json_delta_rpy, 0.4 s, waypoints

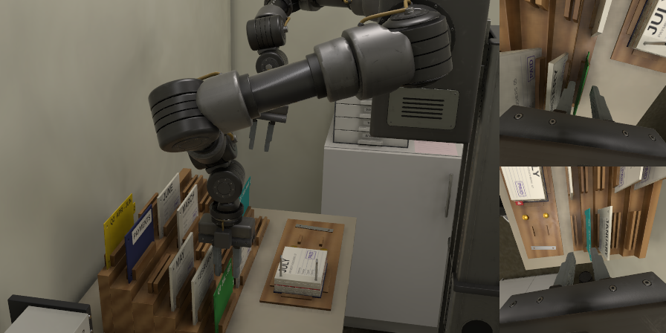R 416 -203 259, 13 9 -99, 97 18 14, 28. L 408 157 107, 0 0 -100, -100 -2 0, 28. Base. Camera 101 1290 830, 21 -90 -38, -98 -22 0

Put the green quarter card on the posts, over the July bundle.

{"right": {"position": {"x": 0.1, "y": -0.2, "z": -0.1}}, "left": {"position": {"x": -0.1, "y": 0.0, "z": 0.1}, "grip": 0.00}}
